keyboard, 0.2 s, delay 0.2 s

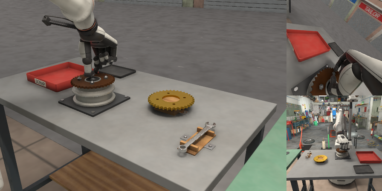R -179 327 962, -2 100 0, 25 1 97, 8, tips 24 46 155, 25 88 157, 9 62 105, -14 58 92, -30 55 84. Base. Camera 409, -1 39 92, 100 1 0

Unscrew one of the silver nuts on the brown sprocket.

> f1 s1 e7 x1
